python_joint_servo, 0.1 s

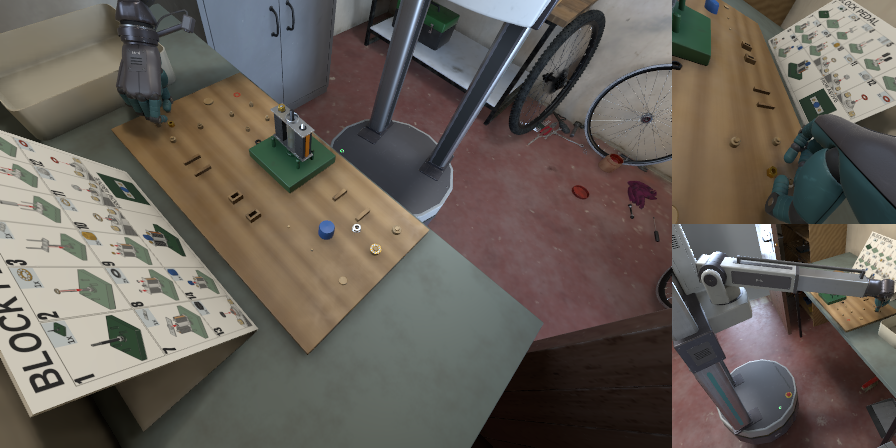R joints 32 77 283 39 -67 -82, 763 -311 834, 2 1 -100, 79 61 2, 4, tips 17 31 104, 19 64 105, 6 36 87, -8 32 78, -18 32 70. Torso joints 704. Base. Camera 1009 247 1325, -46 -21 -86, -57 81 11
arm.servo_j([0.557, 1.343, 0.283, 0.678, -1.171, -1.432])
arm.gripper.move(0.004)
arm.move_thumb(0.017, 0.031, 0.104)
arm.move_index(0.019, 0.064, 0.105)
arm.move_middle(0.006, 0.036, 0.087)
arm.move_ring(-0.008, 0.032, 0.078)
arm.move_little(-0.018, 0.032, 0.070)
torso.move(0.704)
base.move(0.000, 0.000, 0.000)

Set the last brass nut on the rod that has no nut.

arm.servo_j([0.555, 1.335, 0.284, 0.681, -1.169, -1.444])
arm.move_index(0.018, 0.064, 0.105)
arm.move_middle(0.006, 0.037, 0.086)
arm.move_ring(-0.008, 0.031, 0.077)
